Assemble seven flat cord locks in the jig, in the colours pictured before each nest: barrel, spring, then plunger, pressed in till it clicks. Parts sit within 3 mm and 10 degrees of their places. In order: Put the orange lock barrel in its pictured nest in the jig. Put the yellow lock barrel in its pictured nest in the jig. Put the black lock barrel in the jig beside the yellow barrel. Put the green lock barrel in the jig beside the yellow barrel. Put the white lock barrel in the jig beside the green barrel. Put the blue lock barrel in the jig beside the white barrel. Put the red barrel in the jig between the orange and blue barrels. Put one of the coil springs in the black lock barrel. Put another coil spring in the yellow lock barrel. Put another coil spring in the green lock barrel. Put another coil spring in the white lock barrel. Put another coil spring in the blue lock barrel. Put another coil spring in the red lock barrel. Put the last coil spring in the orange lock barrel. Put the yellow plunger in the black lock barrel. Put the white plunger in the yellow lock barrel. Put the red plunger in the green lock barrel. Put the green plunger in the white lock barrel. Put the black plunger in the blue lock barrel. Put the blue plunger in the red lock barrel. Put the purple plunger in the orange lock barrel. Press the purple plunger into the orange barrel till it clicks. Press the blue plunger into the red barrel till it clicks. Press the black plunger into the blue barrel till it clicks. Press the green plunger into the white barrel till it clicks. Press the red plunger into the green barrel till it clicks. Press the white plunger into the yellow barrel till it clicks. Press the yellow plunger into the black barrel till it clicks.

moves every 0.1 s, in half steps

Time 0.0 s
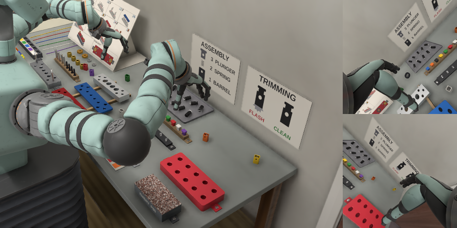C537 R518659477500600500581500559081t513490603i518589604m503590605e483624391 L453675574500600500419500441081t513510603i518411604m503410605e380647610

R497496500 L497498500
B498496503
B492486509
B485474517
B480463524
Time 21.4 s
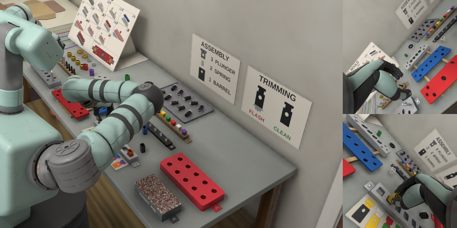C537 R446719532501600500580499560010t513528604i518551605m504550606e489659478 L393685588500600499419500441038t513486604i518436605m504435605e315677551

R499502496502480493500
R500508497502486496500e508526494
R500510497
R500510497
R500508497
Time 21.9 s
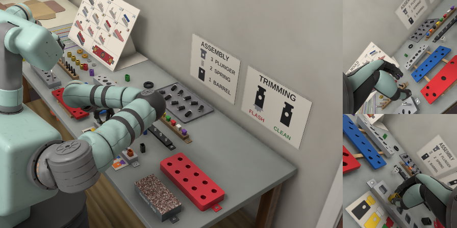C537 R446722531503600501574497567010t513528604i518551605m504550606e490663477 L393685588500600499419500441038t513486604i518436605m504435605e315677551

R500506497
hold
hold
Rt499510497
hold
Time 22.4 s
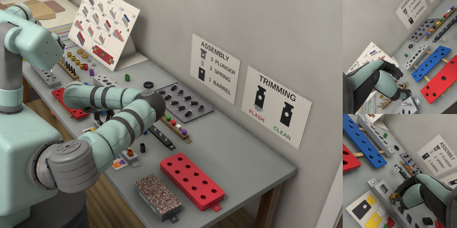C537 R446723531503600501575497567010t513528604i518551605m504550606e490664477 L393685588500600499419500441038t513486604i518436605m504435605e315677551

hold
L502496496
L510496493501504502500
L522496489501508502500
L535494484501512502500
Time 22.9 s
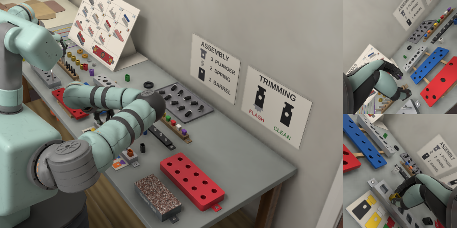C537 R446723531503600501575497567010t513528604i518551605m504550606e490664477 L396685587499600500417499444038t513486604i518436605m504435605e316675552

L546494478502516503500
L553494474504518505500
L553496474503518508500e528454521
L548496474504518509500e525442517
L538496477504516509500e521438512
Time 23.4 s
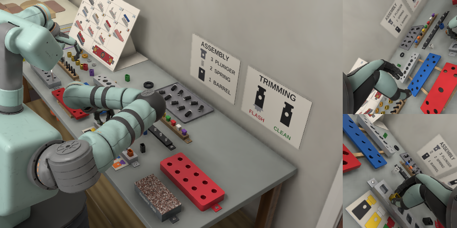C537 R447723531503600501575497567010t513528604i518551605m504550606e490664477 L409685582492600504410494458038t513486604i518436605m504435605e322663557

L524496482506510508500e514438502
L510496493505504506500e505438494
L494494502504500505500e495436484
L480494510501496502500e487440475
L467494517499490498500e480450470
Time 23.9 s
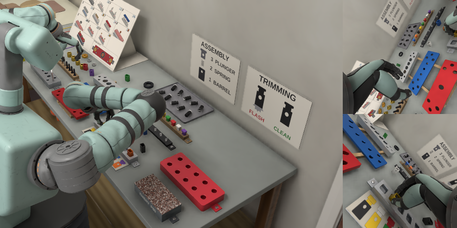C537 R447723531503600501575497567010t513528604i518551605m504550606e490664477 L409684582486599507409490459038t513486604i518436605m504435605e322645554

L459494518499486496500
Rt501510497i500494498m500494497 L454496519498484494500
L455496516496484491500e471486467
L458498514496484488500e469498471
L463500510496484488500e474504475
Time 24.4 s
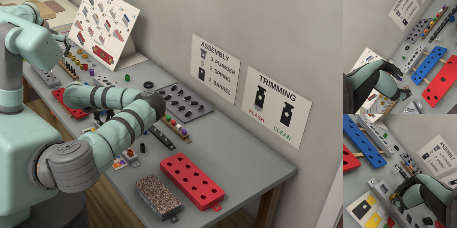C537 R447722531503600502575497567010t513527605i518551605m503549605e490664477 L397684587495600503416497446038t513486604i518436605m504435605e314638543

L469500505496488491500e480504480
L478500504497492492500e486506488
L487500502498494494500
hold
L498498497
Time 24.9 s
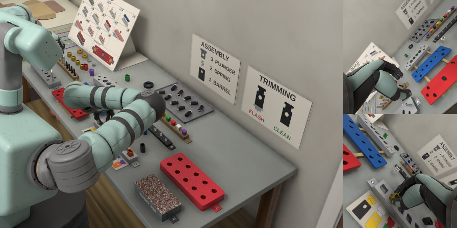C537 R446723531503600501575497567010t513527605i518551605m503549605e490664477 L393685588500600500419500441038t513486604i518436605m504435605e309638539

R500498497
hold
Rt500510497i500495498m500495498
Rt500505499i500498499m500498499 L507496490t500498500i500501500
R500498497t500499500i500501500m500501500 L517496480t500493500i500504500m500502500
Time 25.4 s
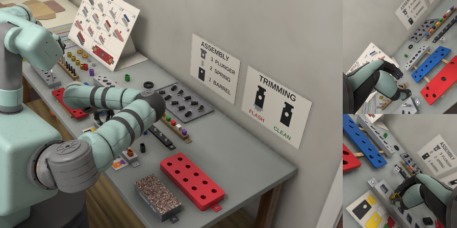C537 R446723531503600501575497567011t513527605i518551605m503550606e490664477 L394685587500600500419500441037t513485604i518436605m504435605e309638539

L517496483t500498500i500501500m500501500
Rt500498500i500502500m500502500 L508496491t500493500i500504500m500503500
Rt500498500i500502500m500502500 Lt500503500i500499500m500500501
Rt500497500i500503500m500503500
R498488497t500492500i500509500m500510500 Lt500504500m500499500
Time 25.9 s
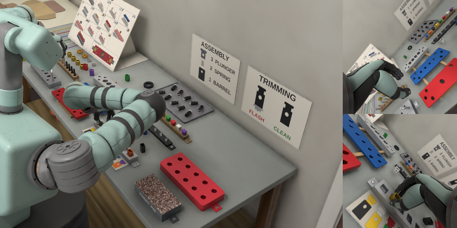C537 R446723531503600501575497567017t513524605i518554605m503553606e490664477 L396685586500600500419500441034t513484604i518437605m504437606e310638540

R499476496t500490500i500511501m500512500
R502456496 L517496480
R504436495i500505500 L544496455500502500500
R509424488500498500500 L564496438500504500500
R517420483498496501500e520452480 L572496429500504500500
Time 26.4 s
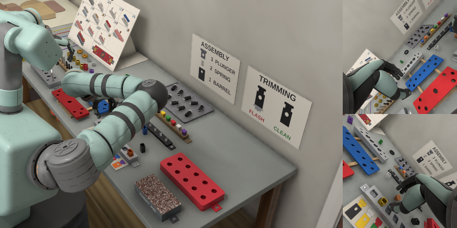C537 R447710530503600502574496567037t513515605i518564606m503564606e492654475 L404685578500600500418500442035t513485604i518437605m504436605e314638544

R525422474498496501500e529458471 L577498426500504500500
R535428467500496500500e539462461 L577498426500506500500
R542436459500496500500 L577496426500506500500
R549446452499496498500 L577496426499506498500
R554456448499496498500 L577496426499506498500
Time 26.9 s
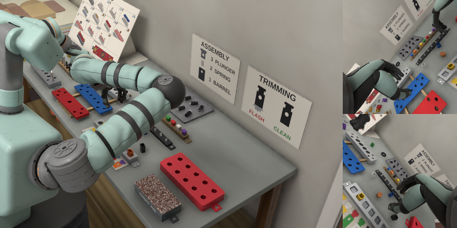C537 R459691520503600502571497571037t513514605i518565605m503564606e503643463 L428685556500600500415500447035t513485604i518437605m504436605e332641559

R557466446498496501500e553496434 L577498426500506500500e605498541
R560474443498496501500e554510428 L577496426500506500500
R562480442498496501500 L577496426500506500500
R563486441498496501500 L575498427499506498500
R560490440500496500500 L575498427499506498500
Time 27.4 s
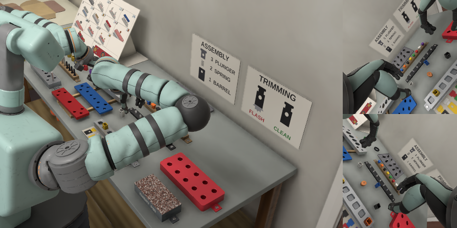C537 R476685504501600501568498574037t513514605i518565605m503564606e517643442 L450685537499600500412499452035t513485604i518437605m504436605e363640566

R560492440499496498500 L574504425500506500500
R560496440497496500500e528528407 L572508426502506499500
R560498440498496501500e522532402 L572516429500506497500
R562498442500496500500e514530398 L572528432499506498500
R562498442499496498500 L567542436499506498500
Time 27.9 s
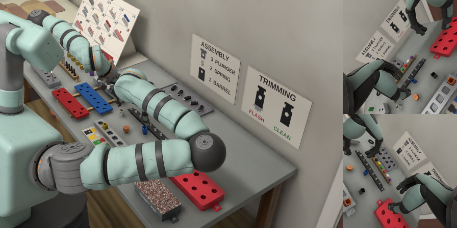C537 R492685490501600501565498576037t513514605i518565605m503564606e524650414 L468690519499600500410499456035t513485604i518437605m504436605e394640560

R560496443497496500500 L560554440499506498500
R558496444500496500500 L549568452
R560498443500496500500 L537580463500504497500
R559496442498496501500 L524580475500504497500
R557496443500496500500 L512572489499504498500
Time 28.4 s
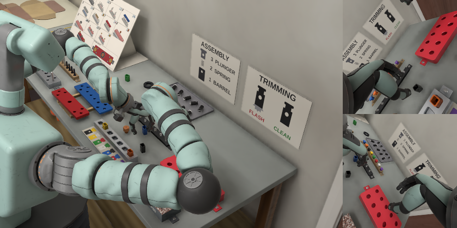C537 R512685472500600501561499579037t513514605i518565605m503564606e518648384 L482711506499600500408499460035t513485604i518437605m504436605e412653553

R558496444499494498500 L504558495
R560496443499494498500 L499542498
R560496443500496500500 L497524500
R560496443500496500500 L496510501
R559496442498496501500 L497504502
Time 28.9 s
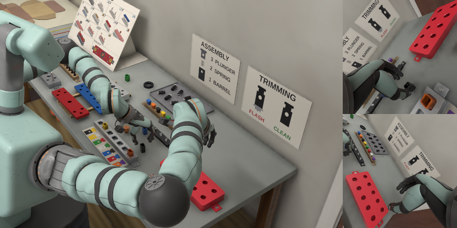C537 R529685456500600500558500582037t513514605i518565605m503564606e501635365 L483720506500600500408500461035t513485604i518437605m504436605e413661553

R559498442498496501500 L498500501
R555498447499496498500
R548496454
R537496463
R527496473
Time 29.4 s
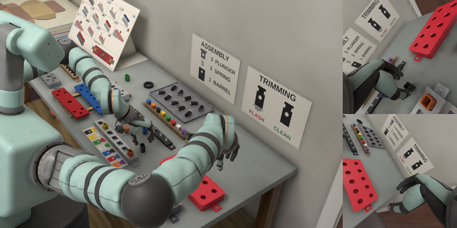C537 R542685444500600500556500583037t513514605i518565605m503564606e493631361 L483720506500600500408500461035t513485604i518437605m504436605e413661553

R514496485
R502496493
hold
hold
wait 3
R494498502 L496498501
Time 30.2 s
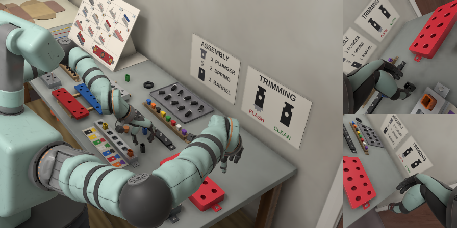C537 R545685442500600500556500583037t513514605i518565605m503564606e493631361 L483720506500600500408500461035t513485604i518437605m504436605e413661553

hold
R496496501 L496496501
hold
hold
L498506501500496500500t500497500i500503500m500503500
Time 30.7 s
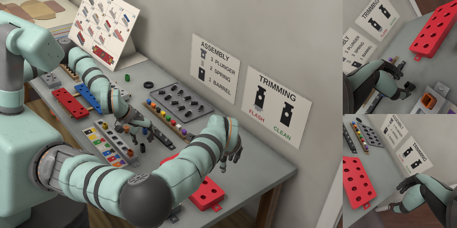C537 R544685443500600500556500583037t513514605i518565605m503564606e493631361 L483721506500600500408500461035t513485604i518437605m504436605e413661553

L497516502500492500500t500495500i500504500m500505500
L496518501500494497500i500504500
L497516500t500496500i500504500m500505500
L497512500500498500500t500496500i500504500m500505500
L497506500i500504500m500505500
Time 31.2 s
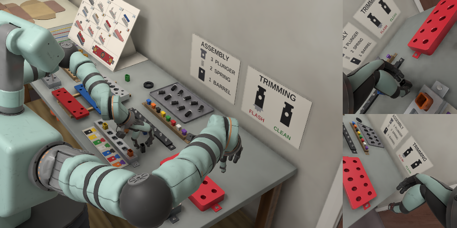C537 R544685443500600500556500583037t513514605i518565605m503564606e493631361 L482726506500600500410500457022t513479604i518443605m504444605e414665552

Lt500496500i500504500m500505500
Lt500496500i500504500m500505500
Li500504500m500505500
Lt500496500i500504500m500505500
Lt500496500i500504500m500505500
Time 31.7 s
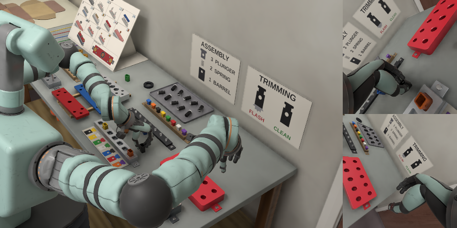C537 R544685443500600500556500583037t513514605i518565605m503564606e493631361 L482726506500600500410500457012t513475605i518449605m504450606e414665552

L498496501t500501500i500505500m499500500
L497486500t500498499i500501499m500501499
L496470501t500493498i500503499m500502499
L488452507t501487496i500504498m500504498
L475440516500496500500i500505498
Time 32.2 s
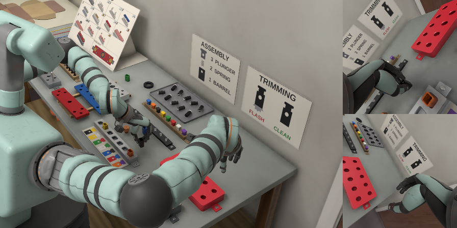C537 R544685443500600500556500583037t513514605i518565605m503564606e493631361 L481718507500600500410500456010t513473604i518450605m503451605e412661553

L452448536500492500500i499506498m500505498
L434464552500490500500
L424480559500490500500
L421492561500490500500
L421496561500490503500
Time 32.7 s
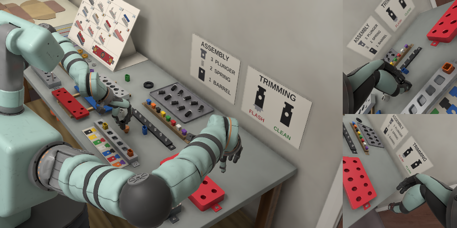C537 R544685443500600500556500583037t513514605i518565605m503564606e493631361 L462712522501600500414501448010t513473604i517450605m503451605e394654563

L421498561500488503500
L423498557501488502500
R497496500 L426500555501490502500
L439510545
L453520534500496500500
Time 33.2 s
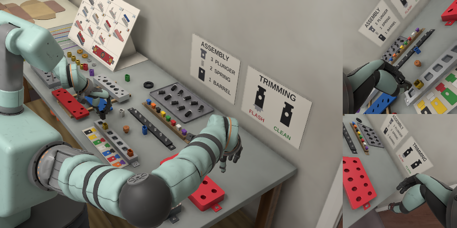C537 R544685443500600500556500583037t513514605i518565605m503564606e493631361 L444714536500600500419500442010t513473604i517450605m503451605e369653569

L474524519
L492524506
L498516501
L497508500
hold
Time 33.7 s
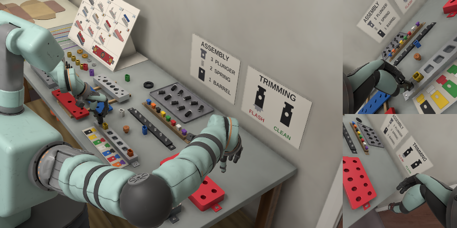C537 R544685443500600500556500583037t513514605i518565605m503564606e493631361 L442719538500600500419500441010t513473604i517450605m503451605e365656569

Lt500491498i500507498
hold
hold
hold
L499498498502506499500
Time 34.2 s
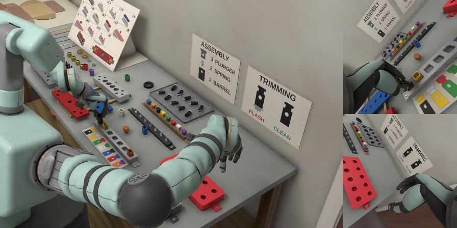C537 R544685443500600500556500583037t513514605i518565605m503564606e493631361 L442719538500600500419500442010t513474605i517450605m503452605e365657569

L499498498503514498500t500489497i500505498
L499498498503516498500
L497498500502514496500
L498500501500510497500
L499504498
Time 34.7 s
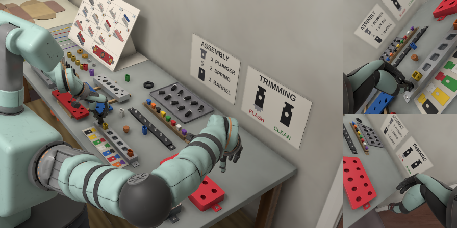C537 R544685443500600500556500583037t513514605i518565605m503564606e493631361 L442719538503600502413503451010t513473604i518450605m503451605e362658570

L499508498
L497512500
L497512500
L497510500
L497506500
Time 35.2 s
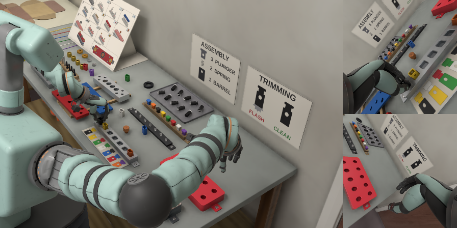C537 R544685443500600500556500583037t513514605i518565605m503564606e493631361 L442723538503600502413503452010t513473604i518450605m503451605e362660570

L500502500e503498500
Le504496499
L497498500
hold
hold
